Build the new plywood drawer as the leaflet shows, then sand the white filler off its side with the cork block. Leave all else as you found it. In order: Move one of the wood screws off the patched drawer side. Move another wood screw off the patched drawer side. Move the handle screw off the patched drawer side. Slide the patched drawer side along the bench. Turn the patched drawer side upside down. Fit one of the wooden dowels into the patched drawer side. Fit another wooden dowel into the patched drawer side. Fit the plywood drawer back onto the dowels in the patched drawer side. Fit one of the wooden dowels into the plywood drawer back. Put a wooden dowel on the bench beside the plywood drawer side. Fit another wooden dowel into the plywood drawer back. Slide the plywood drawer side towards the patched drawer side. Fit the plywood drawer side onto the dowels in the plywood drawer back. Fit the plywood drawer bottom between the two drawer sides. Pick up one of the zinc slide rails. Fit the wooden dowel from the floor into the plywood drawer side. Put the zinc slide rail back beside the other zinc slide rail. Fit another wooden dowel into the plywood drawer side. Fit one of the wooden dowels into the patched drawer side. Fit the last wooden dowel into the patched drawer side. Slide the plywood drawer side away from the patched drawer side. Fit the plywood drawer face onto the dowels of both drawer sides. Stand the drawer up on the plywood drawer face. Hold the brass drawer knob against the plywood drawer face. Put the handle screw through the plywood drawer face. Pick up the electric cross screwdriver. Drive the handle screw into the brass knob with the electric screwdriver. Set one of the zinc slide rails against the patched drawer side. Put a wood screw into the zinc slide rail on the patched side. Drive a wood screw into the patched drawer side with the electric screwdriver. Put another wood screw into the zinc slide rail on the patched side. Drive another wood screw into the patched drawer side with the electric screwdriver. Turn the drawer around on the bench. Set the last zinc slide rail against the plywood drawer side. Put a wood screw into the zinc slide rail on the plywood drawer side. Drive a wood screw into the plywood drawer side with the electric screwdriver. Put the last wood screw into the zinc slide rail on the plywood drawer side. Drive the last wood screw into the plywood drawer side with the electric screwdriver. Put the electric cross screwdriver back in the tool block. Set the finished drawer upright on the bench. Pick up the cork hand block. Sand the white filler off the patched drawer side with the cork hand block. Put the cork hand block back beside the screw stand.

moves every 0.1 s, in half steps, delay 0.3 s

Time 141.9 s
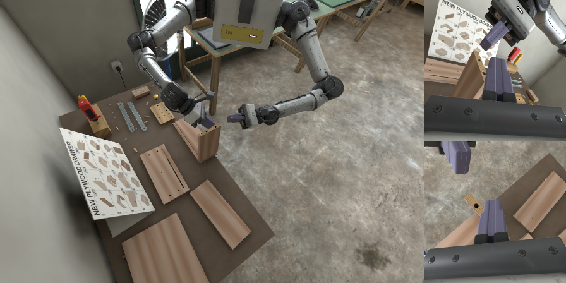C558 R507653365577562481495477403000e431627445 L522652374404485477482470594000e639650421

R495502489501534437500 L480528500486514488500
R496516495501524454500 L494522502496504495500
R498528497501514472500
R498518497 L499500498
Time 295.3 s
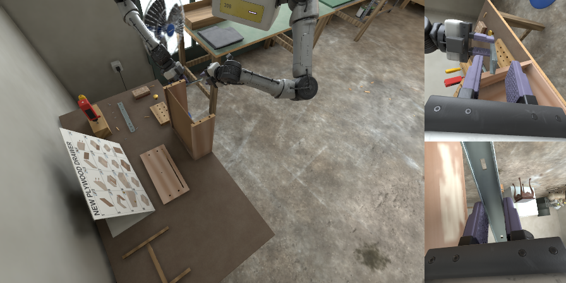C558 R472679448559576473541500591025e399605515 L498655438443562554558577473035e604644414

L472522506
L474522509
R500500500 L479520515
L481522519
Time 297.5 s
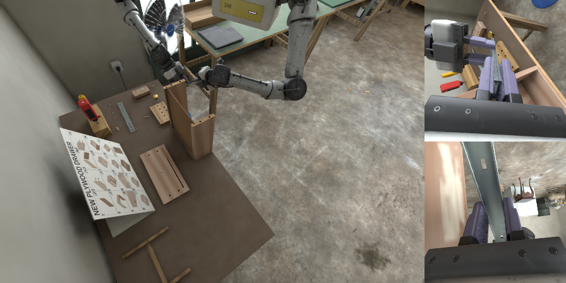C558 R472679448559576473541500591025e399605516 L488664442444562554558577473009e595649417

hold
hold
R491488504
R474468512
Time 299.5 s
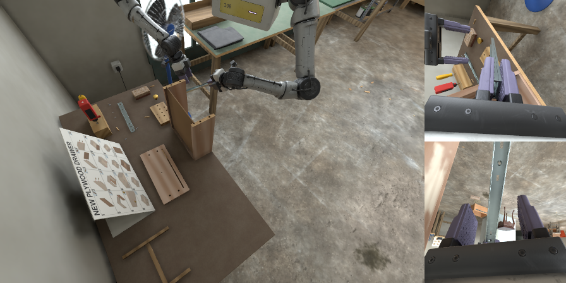C558 R477679459535591479512518598060e400604512 L507670447443562554558577473009e615650422

R574552530477452547500e591578408 L602536527495504494500
R576552529473450545500e604578416 L603536526489512488500
R576550526471450541500e607586443 L607538523481518481500
R577548528468450538500e599602487 L607540523475522476500
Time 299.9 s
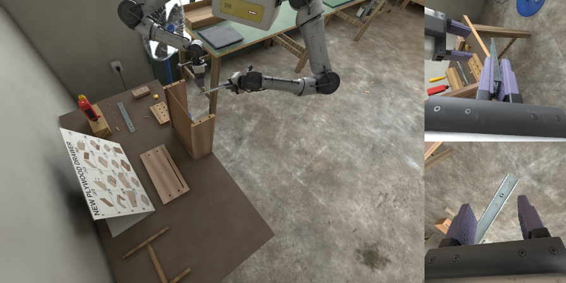C558 R493690466507596472470529591060e413620492 L530678452444563554559576472009e637646429

R579548529467450536500e593606521 L607540523471524474500
R580550531465450533500e584600540 L607538523470526472500
R583550528461448528500e577586550 L608538522469526471500
R583548528459448525500e569576556 L608538522469524471500
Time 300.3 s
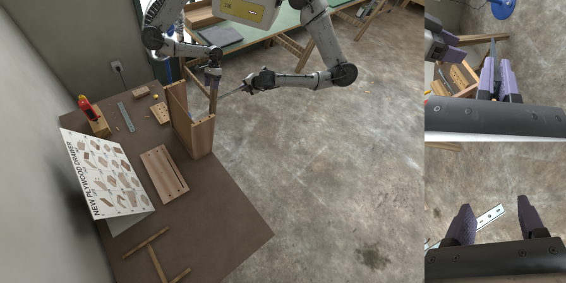C558 R509701471492587452431530565060e435639480 L552686458459576550564563456009e652637432

R584548530457448522500e562564561 L607536521471524471500
R584548530453448517500e555556564 L609536519471526471500
R584548530452448513500e551548567 L609534519470526472500
R585548532450450509500e550544568 L607534521470526472500
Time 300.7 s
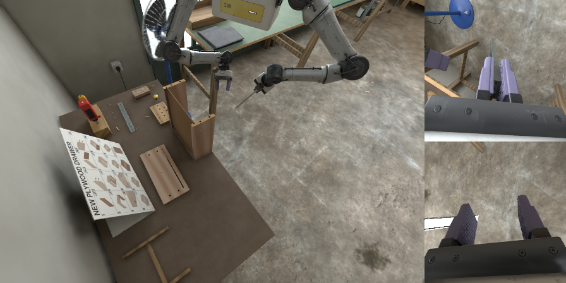C558 R527711477498568427407525526060e452658490 L575694462485592536564537432009e661630436

R586546533449450505500e553538565 L607534521469524471500
R586546533450452502500e558532562 L606534519469524471500
R582546534450452499500e567528555 L603532519471524471500
R567540530459460498500e564520543 L588526515476520478500
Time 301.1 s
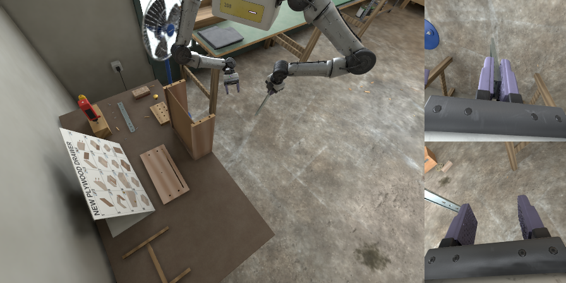C558 R546721484522539411403516483060e464669504 L599702467510598515554507416009e667625441

R548530522469470498500e554512530 L564518510483516483500
R524518509483484500500e532506516 L534508505490508490500
R505510504496494501500
hold
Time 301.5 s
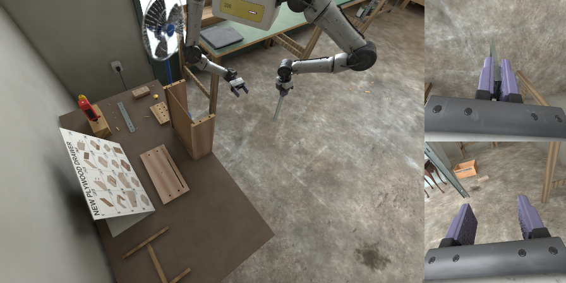C558 R564729492551506414414504449060e478675515 L620709471529595490538479410009e671623447

hold
R499500498500500500500
L500500500
L500502500
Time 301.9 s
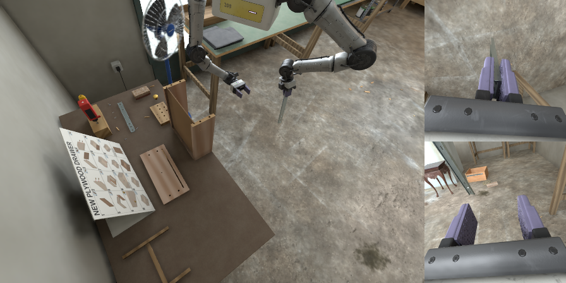C558 R567732493557500418418500443060e482676518 L625710471533593485533474409009e672623448

hold
hold
hold
L500500500 B501500498
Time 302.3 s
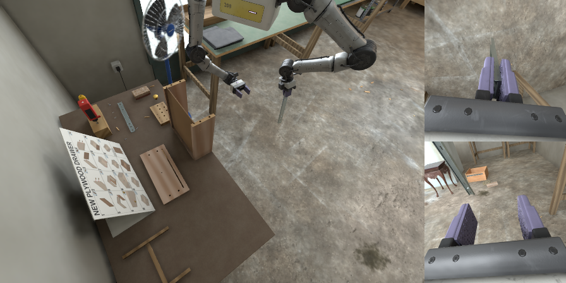C558 R567732493557500418418500443060e482676518 L625710471533593485533474409009e672623448

B502499490
B504497478
B507496465
B510495455
B512494445
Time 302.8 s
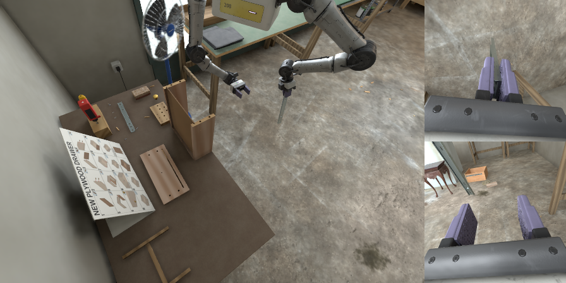C558 R566732492556500417417500444060e482676518 L624710470533593485532474409009e671623447

B514494436
B516494429
B517493425
B518494423
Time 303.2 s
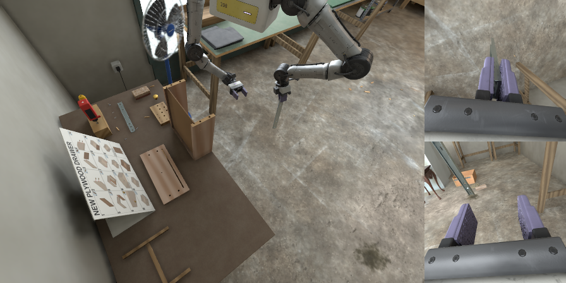C558 R559732487545500411411500455060e479676524 L614710458531593481520474406009e657623429

B519496422
B518497423
B517498427
B516499432
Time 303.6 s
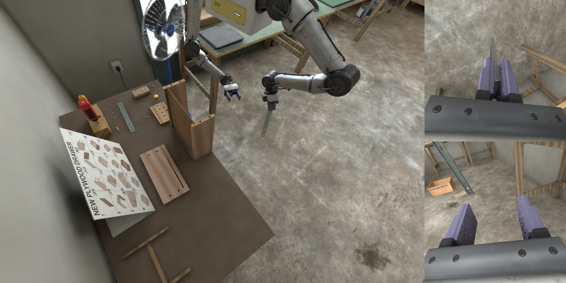C558 R546732480525500403403500475060e476676533 L593710440526593475499474403009e629623401

B515500439
B512501448
R502500499 B510501459
B507500470
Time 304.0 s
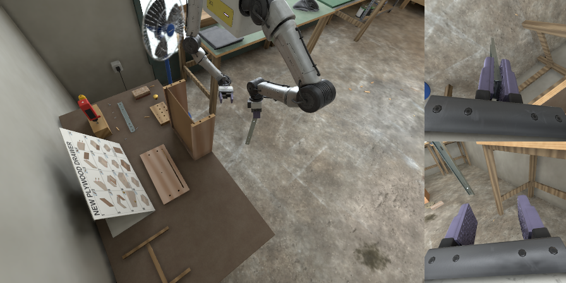C558 R533732474503500400400500497060e476676541 L569710425520593470478474406009e596623379

B504500482
hold
hold
hold
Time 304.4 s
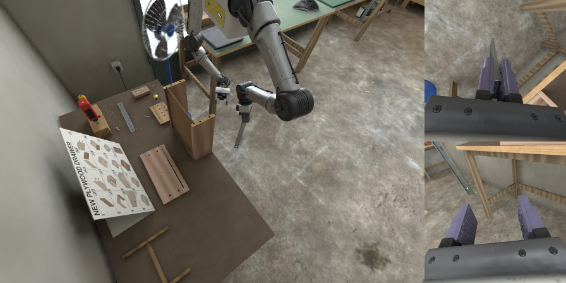C558 R525732471490500400400500510060e477676545 L555710417516593467466474410009e575623369

hold
hold
hold
hold
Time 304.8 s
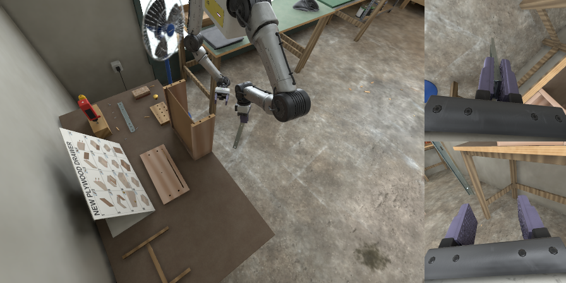C558 R525732471489500401401500511060e477676546 L554710417515593467465474410009e574623369

hold
L500502500
R500506500e500506500 L500506500e500506500
R500516500e500516500 L500514500e500516500
R500526500e500526500 L500524500e500526500
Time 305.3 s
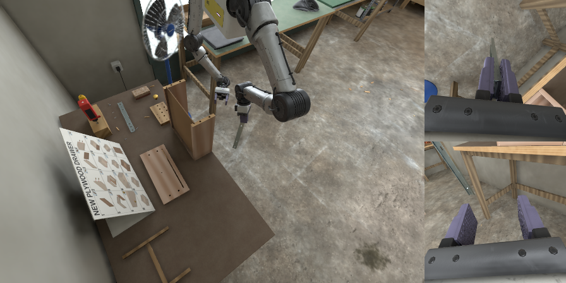C558 R524732471489500401401500511060e477676546 L554710417515593467465474410009e574623369

R500534500e498536501 L500532500e500534500
R500542500e500542500 L500542500e500542500
R500550500e506544498 L500550500e498546501
R500550500e508542497 L500550500e500546503
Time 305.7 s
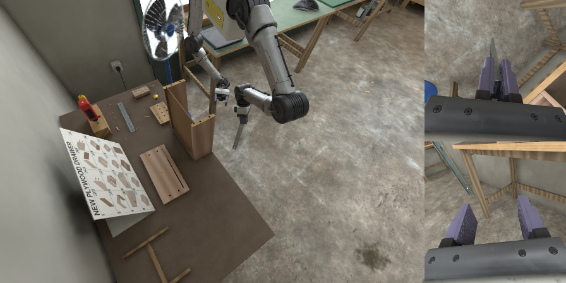C558 R524735471489500401401500511060e477679546 L554713417515593467465474410009e574627369

R500548500e506542498 L500548500e500544503
R502544499e502542499 L500542500e500542500
R500542500e500544500 L500542500e500542500
R500538500e497542502 L500538500e500540500
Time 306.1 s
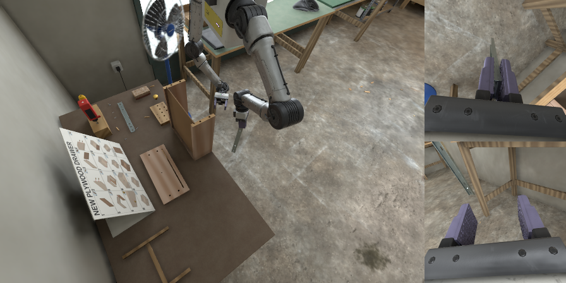C558 R524745472489500401401500511060e478688545 L554724417515593467465474410009e574636369

R500540500e498542501 L500540500e500542500
R500544500e502542499 L500542500e500542500
R500542500e500542500 L500540500e500542500
R500542500e500542500 L500542500e500542500
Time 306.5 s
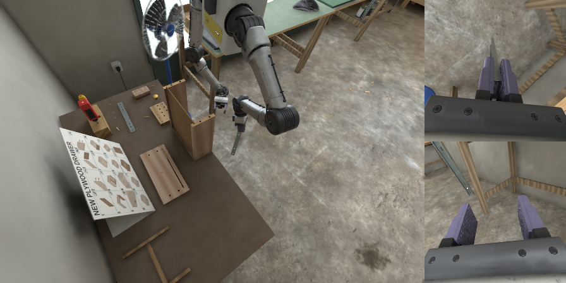C558 R524754471489500401401500511060e479697545 L554733417515593467465474410009e574645369

R500540500e498542501 L500540500e500542500
R500542500e500542500 L500540500e500542500
R500540500e497542500 L500538500e500540500
R500542500e499542498 L500540500e500542500
